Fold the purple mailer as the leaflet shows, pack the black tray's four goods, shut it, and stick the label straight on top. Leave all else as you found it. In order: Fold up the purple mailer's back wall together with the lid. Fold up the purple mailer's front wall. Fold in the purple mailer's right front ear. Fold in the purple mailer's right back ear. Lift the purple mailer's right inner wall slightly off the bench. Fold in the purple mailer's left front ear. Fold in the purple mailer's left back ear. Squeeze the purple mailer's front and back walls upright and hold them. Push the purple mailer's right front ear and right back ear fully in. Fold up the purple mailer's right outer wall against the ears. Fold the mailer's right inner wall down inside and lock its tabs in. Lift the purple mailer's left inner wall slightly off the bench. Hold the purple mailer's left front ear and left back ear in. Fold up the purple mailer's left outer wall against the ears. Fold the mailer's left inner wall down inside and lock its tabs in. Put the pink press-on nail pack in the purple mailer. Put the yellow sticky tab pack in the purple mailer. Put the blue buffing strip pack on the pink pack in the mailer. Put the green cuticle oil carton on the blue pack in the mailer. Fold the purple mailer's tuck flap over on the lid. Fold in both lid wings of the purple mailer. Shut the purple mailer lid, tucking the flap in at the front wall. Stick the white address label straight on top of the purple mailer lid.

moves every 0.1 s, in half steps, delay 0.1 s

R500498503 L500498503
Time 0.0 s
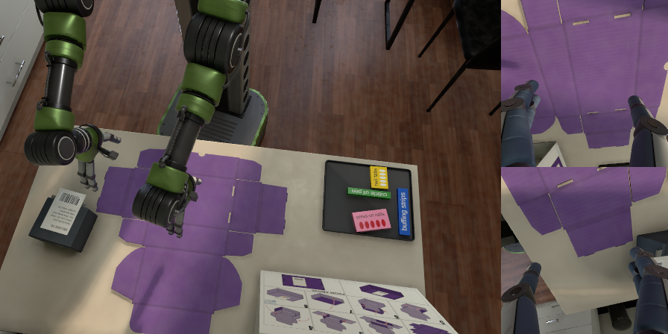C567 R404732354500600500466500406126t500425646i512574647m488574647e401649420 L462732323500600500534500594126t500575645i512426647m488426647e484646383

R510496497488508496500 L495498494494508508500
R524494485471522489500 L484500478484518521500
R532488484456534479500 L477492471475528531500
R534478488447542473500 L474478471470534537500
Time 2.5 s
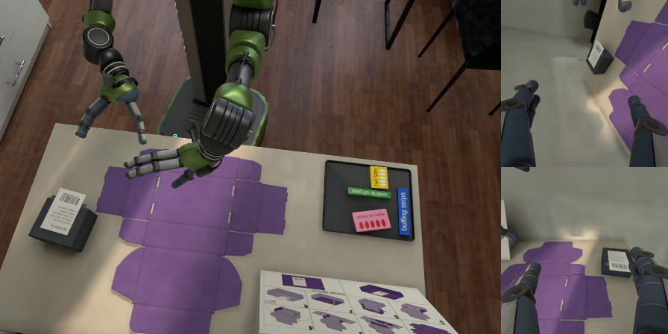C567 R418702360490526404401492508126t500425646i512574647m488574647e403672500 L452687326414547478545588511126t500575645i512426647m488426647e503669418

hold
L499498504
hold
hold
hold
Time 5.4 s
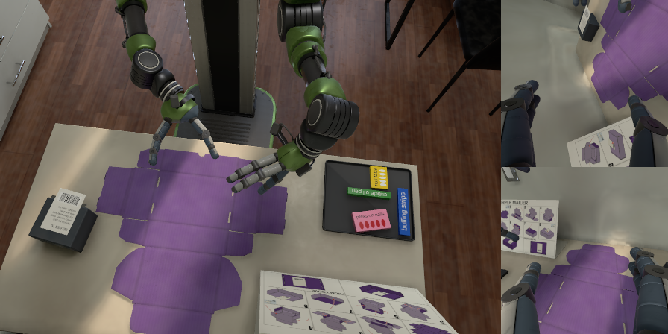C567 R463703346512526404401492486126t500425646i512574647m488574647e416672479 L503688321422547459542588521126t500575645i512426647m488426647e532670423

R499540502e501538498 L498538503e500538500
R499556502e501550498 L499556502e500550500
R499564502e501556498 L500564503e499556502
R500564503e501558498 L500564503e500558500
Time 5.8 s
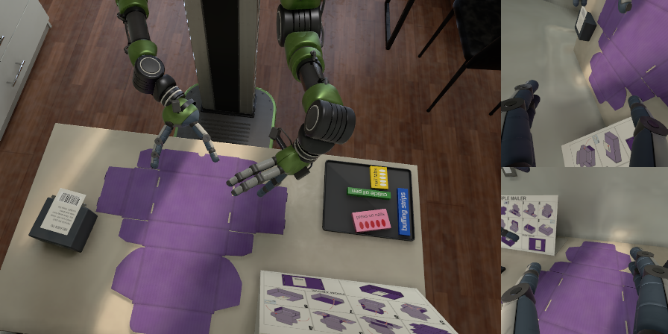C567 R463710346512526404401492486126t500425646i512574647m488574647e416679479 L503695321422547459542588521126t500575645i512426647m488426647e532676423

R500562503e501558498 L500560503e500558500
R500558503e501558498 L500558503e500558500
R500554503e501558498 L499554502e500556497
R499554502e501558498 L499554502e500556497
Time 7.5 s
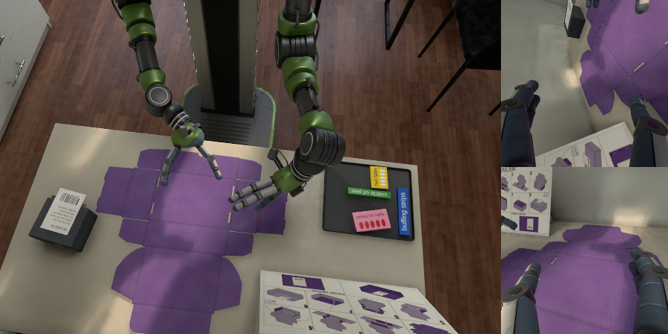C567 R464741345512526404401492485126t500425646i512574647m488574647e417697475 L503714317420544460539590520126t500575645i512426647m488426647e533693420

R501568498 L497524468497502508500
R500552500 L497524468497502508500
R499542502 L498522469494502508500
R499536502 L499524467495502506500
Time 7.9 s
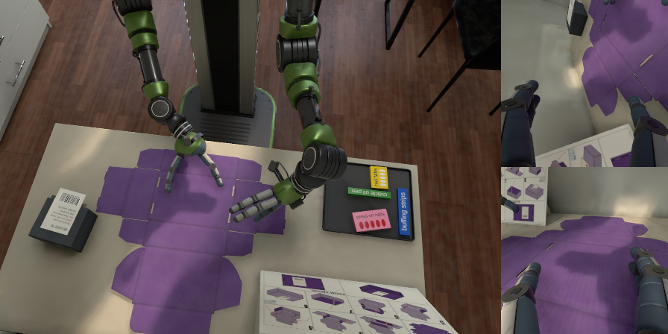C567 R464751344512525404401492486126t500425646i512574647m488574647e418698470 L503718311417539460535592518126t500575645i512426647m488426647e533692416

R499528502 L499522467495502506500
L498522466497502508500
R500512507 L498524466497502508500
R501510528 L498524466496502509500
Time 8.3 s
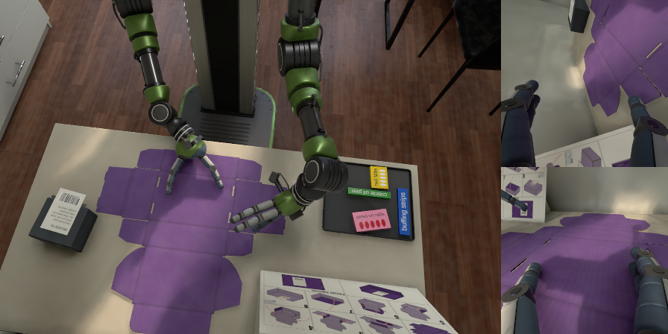C567 R464753344512525404401493485126t500425646i512574647m488574646e419698469 L502722306415535460532594515126t500575645i512426647m488426647e534690411

R503510552 L498524466497502508500
R504510575 L498524466497502508500
R503510587t500498499 L498522469495502506500
R501510586 L498522469495502506500
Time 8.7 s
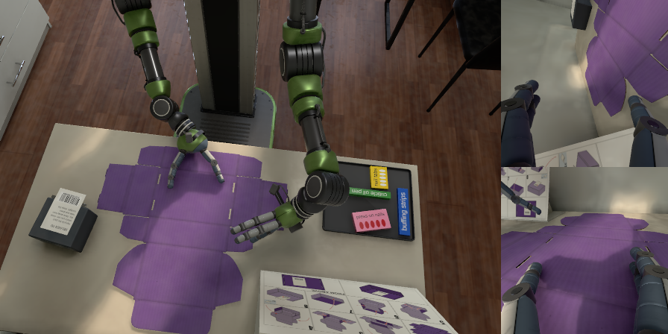C567 R465753352512525404401493486126t500426646i512574647m488575646e416697476 L502726300413530461527595513126t500575645i512426647m488426647e535687406

R502510578 L498522469495502506500
R501510563t500497499 L498520469497502508500
R500512550m500499501 L499518472
R499512534 L498514479496500505500
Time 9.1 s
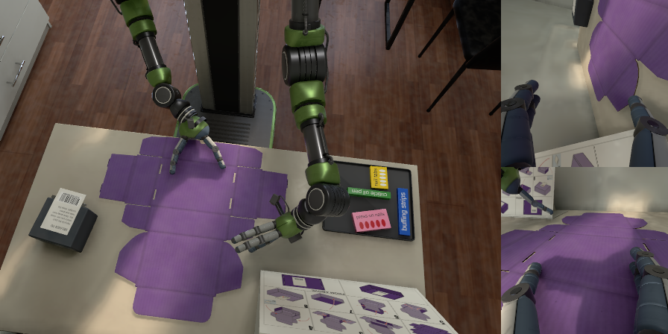C567 R465753362512525404401493486126t500425646i512574647m488575647e412696482 L502730295411526462523597511126t500575645i512426647m488426647e536683399

R498514523m500498501 L499510484498500503500
Rm500498500
hold
Rt500497499 L500500500
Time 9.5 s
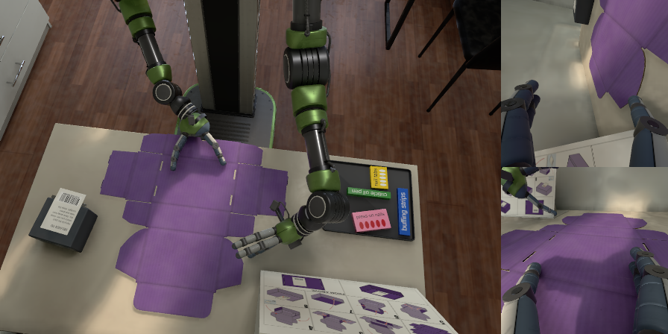C567 R465753363512524404401493486126t500425646i512574647m488574646e412696483 L502731293411524461522597510126t500575645i512426647m488426647e537682397

R497514510
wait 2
R497500510t500498498
R498488506
R497480488
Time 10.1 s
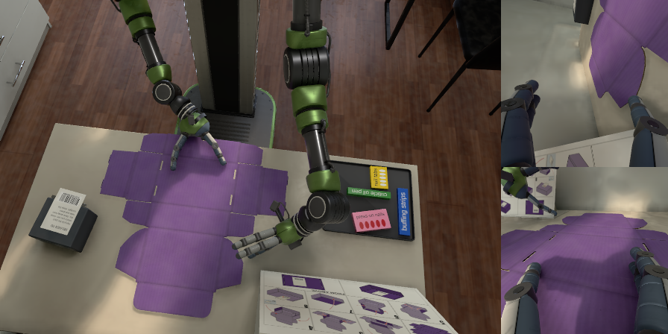C567 R465753364512525404401493486126t500424645i512574647m488574646e411695484 L502731293411524461522597510126t500575645i512426647m488426647e537682397

R499476464 L499498502
R499486452t500501500m500501500
R499504452t500501501
R499522467t500501501
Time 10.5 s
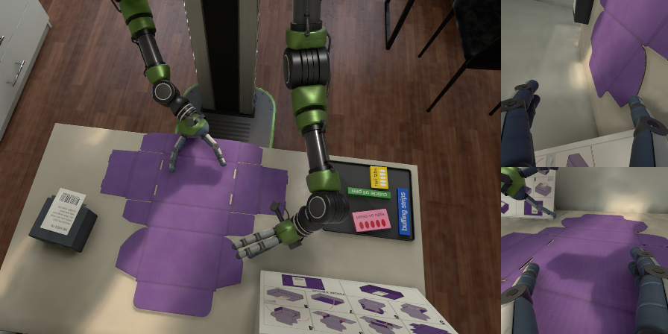C567 R465751358512526404401492485126t500424644i512574647m488574646e414696481 L502731293411524461522597510126t500575645i512426647m488426647e537682397

R499532482t500501501
R499526494
R499518502
R498516513
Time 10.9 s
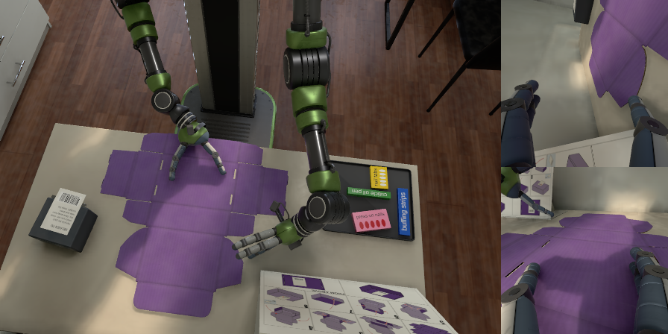C567 R465753355513525404401493485126t500424645i512574647m488575646e415697477 L502731293411524461522597510126t500575645i512426647m488426647e537682397

R498516523
R499516534m500498501
R498516543
R497516550
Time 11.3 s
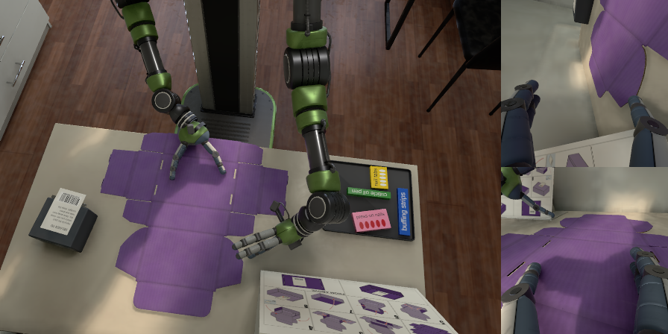C567 R466753357512524404401493486126t500426646i512574647m488576646e414697479 L502731293411524461522597510126t500575645i512426647m488426647e537682397

R497516550m500497501
R497516538
R495516526m500497501
Rm500497501
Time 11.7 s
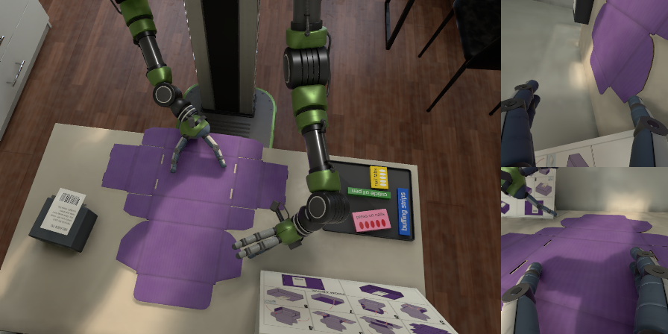C567 R466753362512524404401493486126t500426646i512574647m488575646e412696482 L502731293411524461522597510126t500575645i512426647m488426647e537682397

Rm500497501
Rt500498499
Rm500497501
hold
Rm500497501
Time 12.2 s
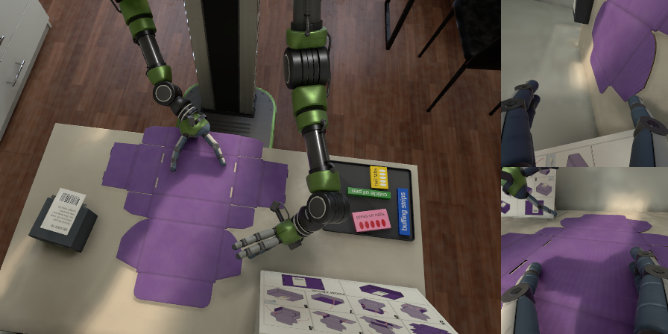C567 R465753363512524404401493486126t500425645i512574647m488574646e412696483 L502731293411524461522597510126t500575645i512426647m488426647e537682397

L500502500
R497518510t500498500 L496516495500502500500
R497520510 L492528491
R497522510 L490532490500504500500
R498524509t500498499 L492526494500502500500
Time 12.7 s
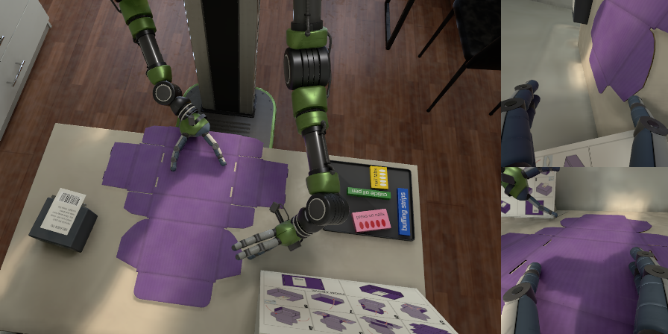C567 R465753363512524404401493486126t500425646i512574647m488574646e412696483 L501734292411524462522597509126t500575645i512426647m488426647e537679394

R498526509 L497518498
Rt500497498 L496508499
Rm500496502 L484504501
L472502504
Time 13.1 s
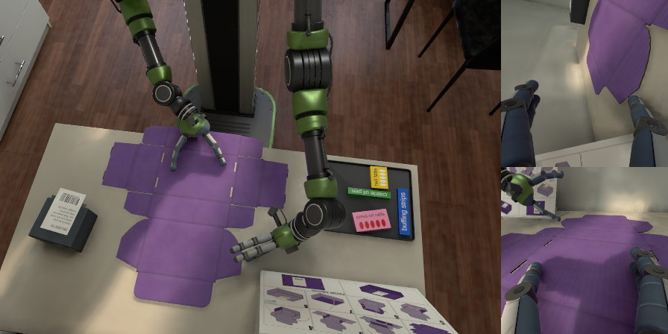C567 R466753363513523404401494485126t500426646i512574647m488575646e412696482 L500736292410524463522597509126t500574646i512426647m488426647e537678392

Rt500496498 L466502505
Rt500495498m500495502 L472500504
L478502503
Rt500494497m500494502 L482502504
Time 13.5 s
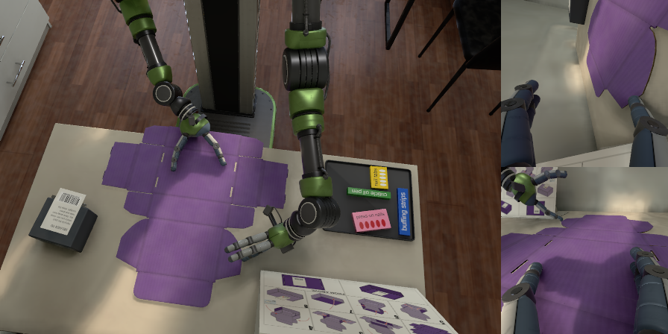C567 R466753363513523404401494486126t500427646i512574647m488576646e412696482 L497736292411525462524597509126t500576645i512426647m488426647e535679393

L485494504503500502500
Rm500493503 L485486504504500501500
Rt500494497 L483476502504500498500
Rm500493503 L479468502505500496500t500496502
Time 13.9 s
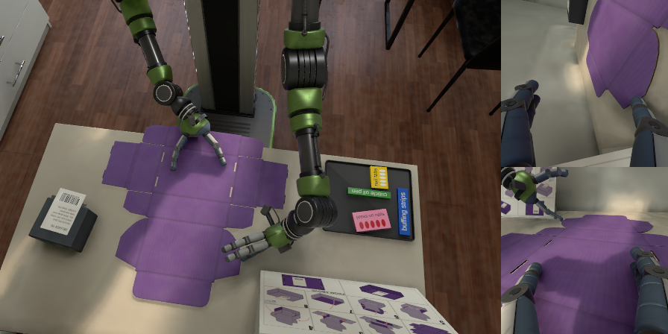C567 R466753363512523404401494486126t500426646i512574647m488576646e412696483 L496735292411527463526596509126t500579644i512426647m488426647e534680394

Rm500492503 L477464501506500495500t500494503
Rt500494498 L473464500506500495500t500492503
L470466500506500495500t500491504
Rt500493498 L467466501506500495500t500490504
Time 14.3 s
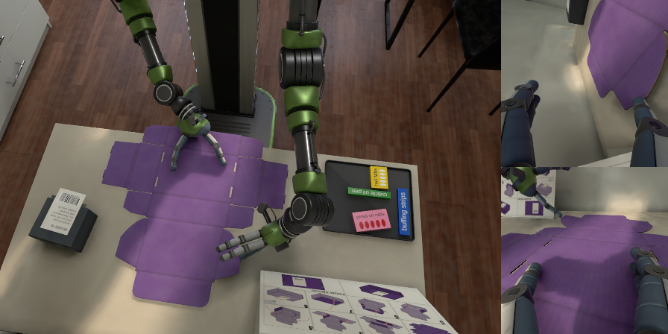C567 R466753363512523403401493487126t500426646i512574647m488575646e412696483 L493730292413533463531595511126t500580643i512426647m488426647e532681395

Rt500493497m500492503 L464468501506500495500t500490504
L463472503506500495500t500489504
Rm500492503 L462478501505500496500t500490504
Rt500493496 L463480500505500496500
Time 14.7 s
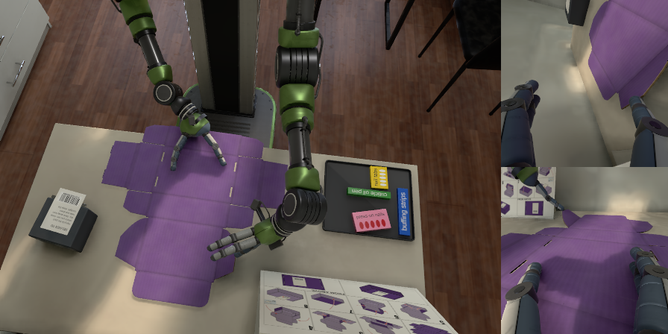C567 R465753363512523403401493487126t500425646i512574647m488575646e412696483 L489725292415539464536592514126t500574646i512426647m488426647e530681395

L481474498
Rm500492503 L508468499500500500500t500504499
L544478508t500507498
Rm500492502 L572502516
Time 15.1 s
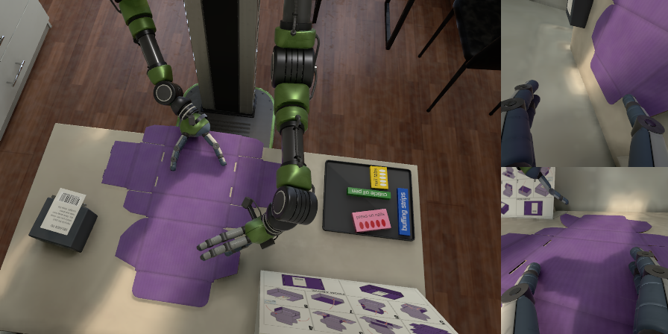C567 R465753363511523403401493487126t500424645i512574647m488574647e412696483 L486721292415540465537592515126t500570648i512426647m488426647e529681395

L579540514500500500500
L568570508t500501499
L539588511502504497500
L508586519503506492500
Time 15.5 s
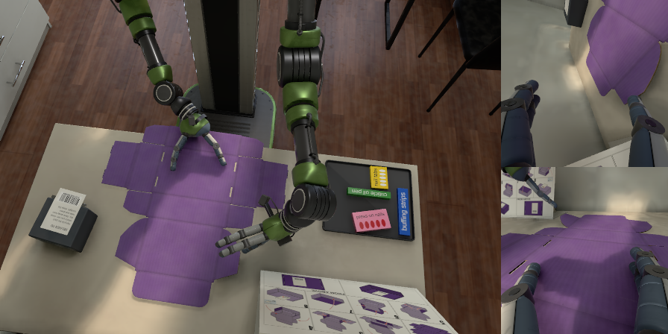C567 R465753363511523403401493487126t500425645i512574647m488574646e412696482 L498727294415540465537592515126t500575646i512426647m488426647e533682396

L496562519503506492500
L492536514
Rt500495498
Rm500492504
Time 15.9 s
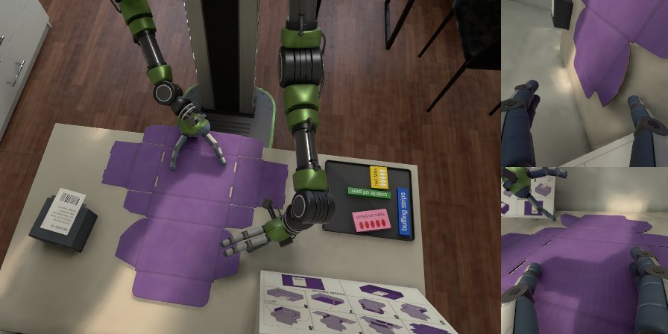C567 R465753363511523403401493487126t500425645i512574647m488574646e412696482 L498736297416543468540590515126t500575645i512426647m488426647e533682397

hold
Rm500491504
hold
hold
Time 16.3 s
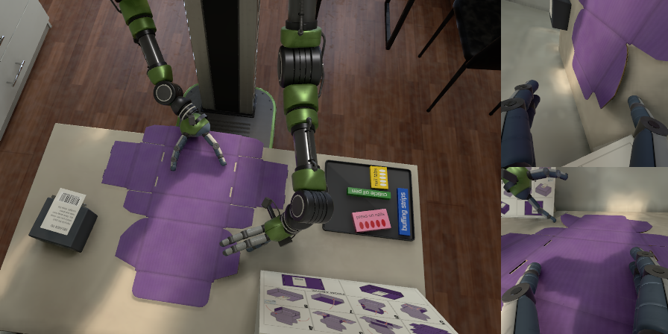C567 R465753363511523403401493487126t500425646i512574647m488574647e412696483 L497737297416544468541590515126t500575645i512426647m488426647e533682397

L500502497
Rm500491503 L501502496
hold
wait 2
L490500507497506510500
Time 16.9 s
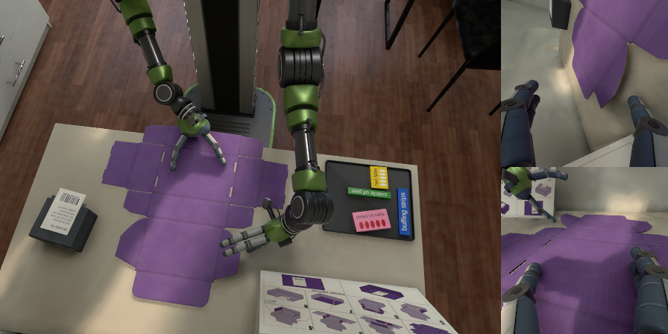C567 R465753363511523403401493487126t500425646i512574647m488574647e412696483 L497737297416543468541590515126t500575645i512426647m488426647e533681396

L479498514493514522500
L470498520492518531500
L466498522488520536500
L465500527488518543500
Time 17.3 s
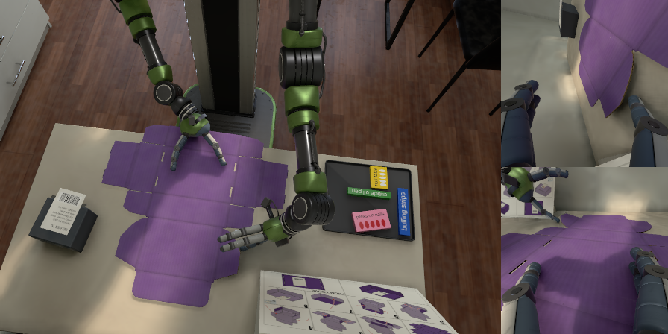C567 R465753363511523403401493487126t500425646i512574647m488574647e412696483 L493736299408530474529595509126t500575645i512426647m488426647e534681395

L467500531485516551500
Rm500491502 L477494535479518549500
L489488539468520543500
L496484542463522537500
